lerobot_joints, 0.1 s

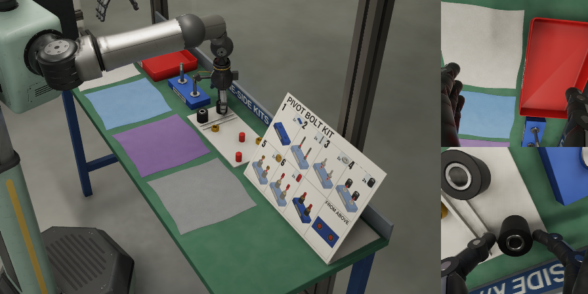R joints 98 25 -124 69 -62 17 82, 640 -243 43, 0 0 -100, 58 81 0, 46, tips 0 -33 145, 23 101 131, 0 31 147, -23 101 130. L joints 121 36 -127 84 -76 26 -58, 597 302 221, -1 0 -100, 98 -20 -1, 126, tips 0 76 145, 23 -74 147, 0 -74 147, -23 -74 147. Torso joints 743. Base. Camera -494 -1448 1224, 52 56 -64, 73 -68 0
{"right_j1.pos": 97.9, "right_j2.pos": 25.2, "right_j3.pos": -124.5, "right_j4.pos": 69.2, "right_j5.pos": -62.5, "right_j6.pos": 17.1, "right_j7.pos": 81.7, "right_grip.pos": 37, "right_thumb_x.pos": 0.0, "right_thumb_y.pos": -33.1, "right_thumb_z.pos": 145.0, "right_index_x.pos": 23.0, "right_index_y.pos": 100.7, "right_index_z.pos": 130.9, "right_middle_x.pos": 0.0, "right_middle_y.pos": 30.6, "right_middle_z.pos": 146.7, "right_ring_x.pos": -23.0, "right_ring_y.pos": 101.3, "right_ring_z.pos": 130.4, "left_j1.pos": 121.3, "left_j2.pos": 36.2, "left_j3.pos": -126.8, "left_j4.pos": 84.5, "left_j5.pos": -75.5, "left_j6.pos": 26.5, "left_j7.pos": -58.1, "left_grip.pos": 100, "left_thumb_x.pos": 0.0, "left_thumb_y.pos": 75.7, "left_thumb_z.pos": 144.9, "left_index_x.pos": 23.0, "left_index_y.pos": -74.0, "left_index_z.pos": 146.6, "left_middle_x.pos": 0.0, "left_middle_y.pos": -74.0, "left_middle_z.pos": 146.6, "left_ring_x.pos": -23.0, "left_ring_y.pos": -74.0, "left_ring_z.pos": 146.6, "t1.pos": 743.1, "forward.pos": 0.0, "left.pos": 0.0, "turn_left.pos": 0.0}

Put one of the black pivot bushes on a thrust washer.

{"right_j1.pos": 98.0, "right_j2.pos": 25.2, "right_j3.pos": -124.5, "right_j4.pos": 69.2, "right_j5.pos": -62.5, "right_j6.pos": 17.1, "right_j7.pos": 81.7, "right_grip.pos": 29, "right_thumb_x.pos": 0.0, "right_thumb_y.pos": -28.1, "right_thumb_z.pos": 145.1, "right_index_x.pos": 23.0, "right_index_y.pos": 102.4, "right_index_z.pos": 129.3, "right_middle_x.pos": 0.0, "right_middle_y.pos": 25.6, "right_middle_z.pos": 146.7, "right_ring_x.pos": -23.0, "right_ring_y.pos": 102.9, "right_ring_z.pos": 128.9, "left_j1.pos": 121.3, "left_j2.pos": 36.2, "left_j3.pos": -126.8, "left_j4.pos": 84.5, "left_j5.pos": -75.5, "left_j6.pos": 26.5, "left_j7.pos": -58.1, "left_grip.pos": 100, "left_thumb_x.pos": 0.0, "left_thumb_y.pos": 75.7, "left_thumb_z.pos": 144.9, "left_index_x.pos": 23.0, "left_index_y.pos": -74.0, "left_index_z.pos": 146.6, "left_middle_x.pos": 0.0, "left_middle_y.pos": -74.0, "left_middle_z.pos": 146.6, "left_ring_x.pos": -23.0, "left_ring_y.pos": -74.0, "left_ring_z.pos": 146.6, "t1.pos": 743.1, "forward.pos": 0.0, "left.pos": 0.0, "turn_left.pos": 0.0}
